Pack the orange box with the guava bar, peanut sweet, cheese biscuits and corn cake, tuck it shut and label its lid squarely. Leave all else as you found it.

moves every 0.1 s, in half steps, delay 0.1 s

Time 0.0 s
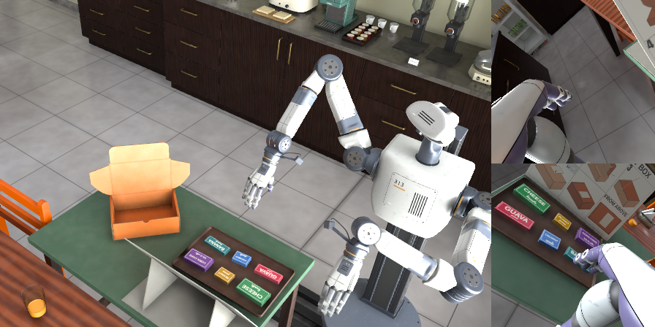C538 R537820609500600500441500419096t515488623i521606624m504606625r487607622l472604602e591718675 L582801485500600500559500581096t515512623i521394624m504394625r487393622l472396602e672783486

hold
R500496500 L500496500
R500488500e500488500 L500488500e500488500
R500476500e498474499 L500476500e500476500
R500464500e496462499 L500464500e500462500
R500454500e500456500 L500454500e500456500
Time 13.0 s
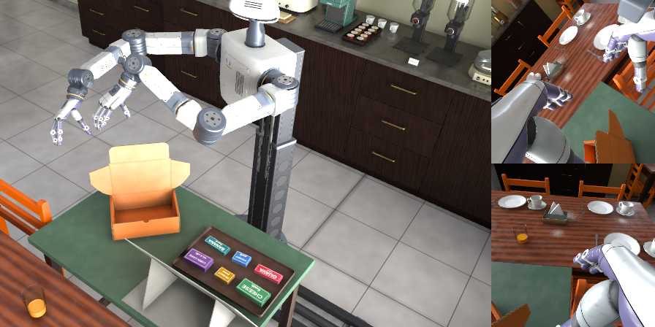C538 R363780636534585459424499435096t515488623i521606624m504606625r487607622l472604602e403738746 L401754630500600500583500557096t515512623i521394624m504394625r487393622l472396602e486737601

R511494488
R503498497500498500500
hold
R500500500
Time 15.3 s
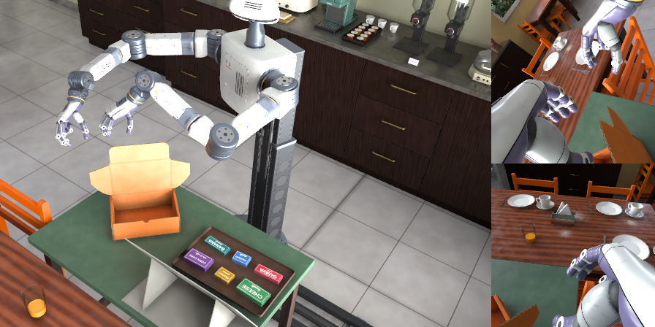C538 R365782634536585461426500433052t515513624i524578626m506581625r490540566l479539560e403738743 L406763624495600493597507524054t515488625i521419626m504419625r488419622l473420610e498746590

R502510499t500509500i500494500m500495500 L521534474491540505500t500491500i500506500m500505500r500505500l500504500
R502510499t500503500i500497500m500495500 L523534474491540505500t500497500i500504500m500504500r500503500l500504500
R500510500t500503500 L522534476491538505500i500501500m500501500l500502500
R500510500i500498500m500499500 L522534476492538502500t500496499i500504499m500503499
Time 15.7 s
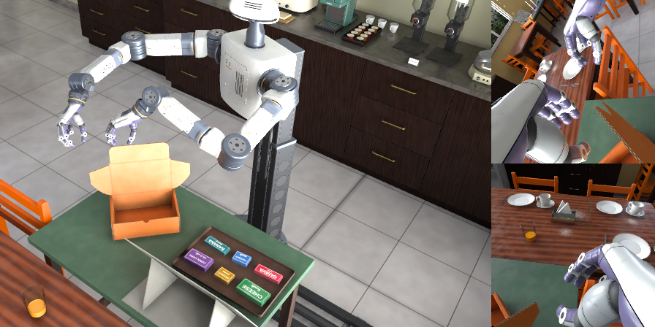C538 R366784634536585461426500433031t515523624i524568626m506570625r490540566l479539560e403739743 L410770619489599489599511496033t515477625i521429626m504429625r488429622l472426609e508751584

R500510500t501509498i499495499m500496499r500500498l500501498 L522536476492538502500t500498500i500501500m500501500e548512478
R502510499t500502500i500499500m500499500r500500499l500501500 L521540472493540504500t500496500i500502500m500501500
R502510499i500501500r500500501 L521542474491540505500t500501500i500499500m500499500
R502510499r500500501l500500501 L523546474491540505500t500501500
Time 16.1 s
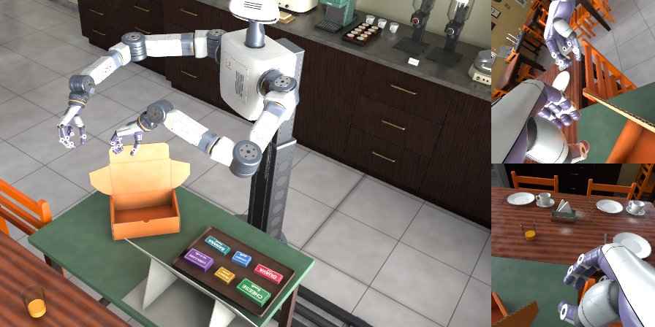C538 R366786634536585461426500433022t516529624i523565625m506566625r490540565l479539559e403740743 L415777614483598487594512469029t515475624i521432625m504431625r488430622l473428609e518754580

R500510500 L521546474493540504500
R500510500 L521550474493540504500
R500510500 L521552474491540505500
R502510499 L523556474490540503500
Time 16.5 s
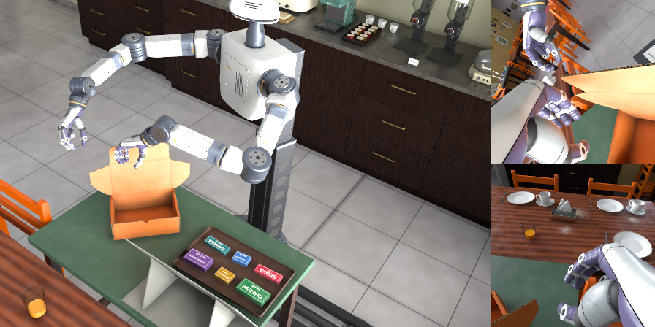C538 R366788634536585461426500433026t515526624i524567625m506567625r490540566l479539560e403741743 L419786609476596487582513444030t515476624i521431625m504430625r488430622l473428609e526758578

R502510499 L523558474490538503500
R502510499 L521560474491540505500
R500510500 L521560474491540505500
R499510498 L521560474493540504500
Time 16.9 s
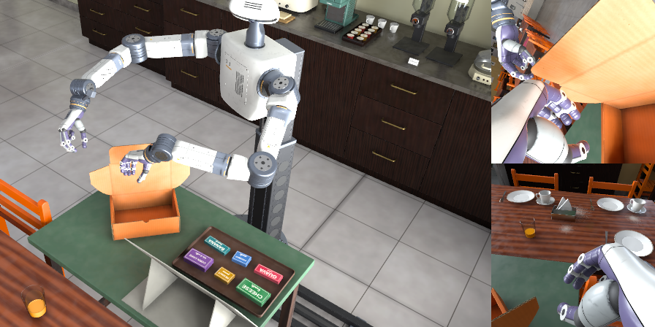C538 R366790633536585461426500433026t515526625i524567625m506567625r490540566l479539560e403742743 L423797604470595488563510423030t515476624i521431625m504430625r488430622l473428609e530762578

R501510497 L521560474491540505500
R502510499 L521562472491540505500
R501510502 L521562474490540503500
R501510502 L521560474490538503500
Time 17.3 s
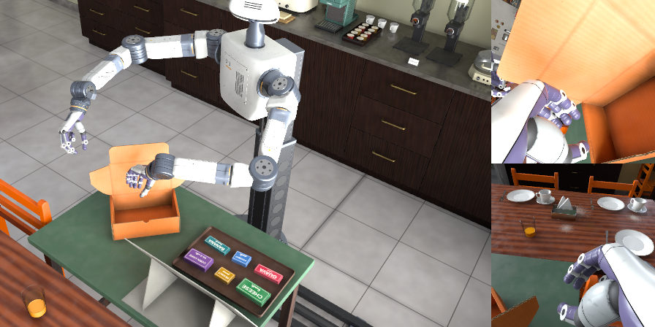C538 R366792633536585461426500433026t515526625i524567625m506567625r490540566l479539560e404743742 L427809598464593492540507409030t515476624i521431625m504430625r488430622l473428609e532767580

R500510500 L519560475490538503500
R500510500 L519562475491536505500e486510509
R501508497 L515566481492530502500
L512570486494522502500
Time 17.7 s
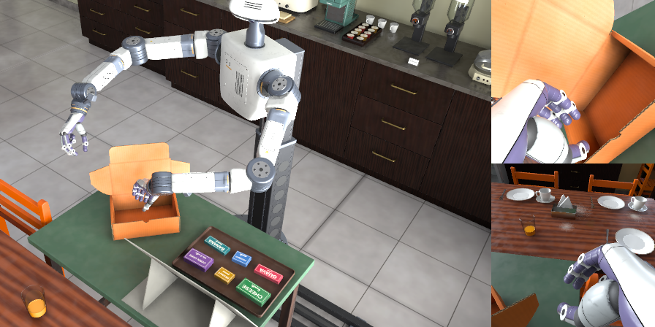C538 R367794633536585461426500433026t515526625i524567625m506567625r490540566l479539560e404744742 L431821594460592496515502401030t515476624i521431625m504430625r488430622l473428609e529771582

R500502500 L506552494
hold
hold
L500500500500500500500
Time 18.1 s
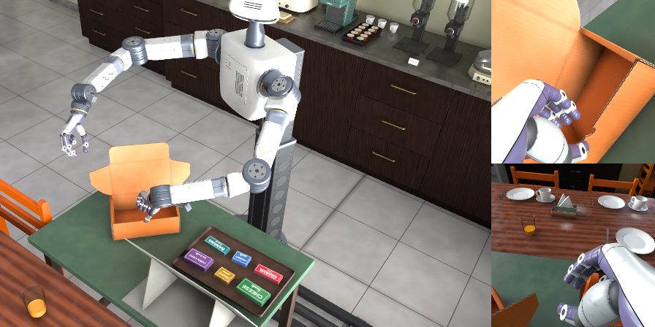C538 R367794633536585461426500433026t515526625i524567625m506567625r490540566l479539560e404744742 L432831592459591498505500400030t515476624i521431625m504430625r488430622l473428609e527773584

hold
L500500500
L500512500t500495500i500504500m500504500r500505500l500505500
L496540501
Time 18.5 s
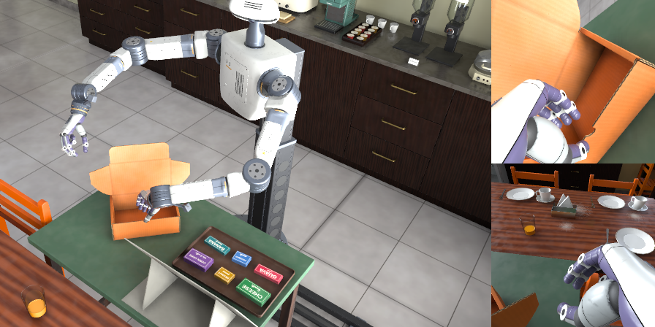C538 R367794633536585461426500433026t515526625i524567625m506567625r490540566l479539560e404744742 L432832592459591498505500400030t515476624i521431625m504430625r488430622l473428609e527774584

L494564502t500495500i500504500m500504500r500505500l500505500
L496568501t500496500i500504500m500504500r500505500l500505500
L500554500t500496500i500504500m500504500r500505500l500505500
L502528499t500496500i500505500m500504500r500505500l500505500
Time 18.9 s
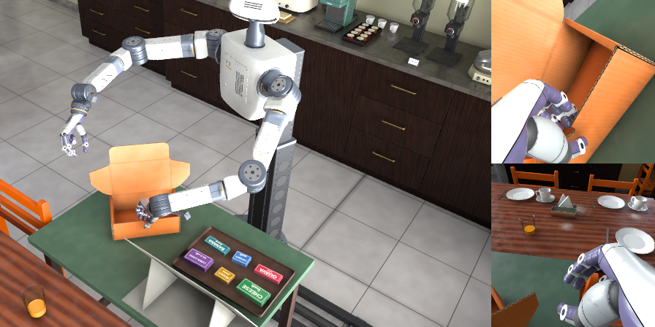C538 R366794633536585461426500433026t515526625i524567625m506567625r490540566l479539560e404744742 L432843592459591498505500400018t515469624i521437625m504436625r488437622l472435609e524778588

R502500499 Lt500496500i500505500m500504500r500505500l500505500
Lt500496500i500505500m500504500r500505500l500505500
L500500500t499496500i500505500m500504500r500505500l500506500
Lt499496500i500505500m500504500r500506500l500506500
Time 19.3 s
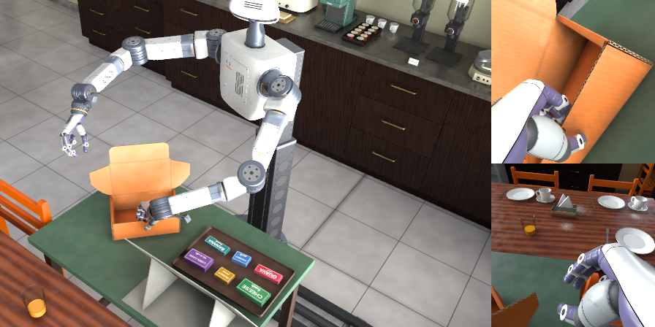C538 R367794633536585461426500433026t515526625i524567625m506567625r490540566l479539560e404744742 L432845592459591498505500400007t516464624i521443625m504441625r488444622l472442609e524779589

Lt500496500i500505500m500505500
Lt500500499i500505500m500505500
L503500501500496500500t500501499i500500499m500505500
L508500504500488500500t501488496i499507497m500501499r500503500l500503500
